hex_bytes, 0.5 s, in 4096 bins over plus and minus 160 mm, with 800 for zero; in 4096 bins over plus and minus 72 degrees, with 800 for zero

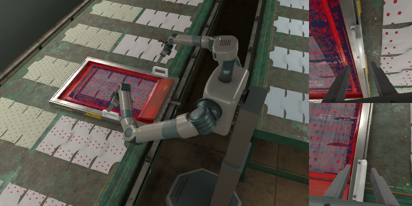R 54 1485 1979, -41 91 4, 33 11 94, 50. L -278 1483 1467, -43 87 24, -33 10 -94, 50. Base. Camera 1630, 1 70 71, 100 -2 0

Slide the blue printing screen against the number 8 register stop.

8008008008008008009C67F380F80A8008008009C1800800800
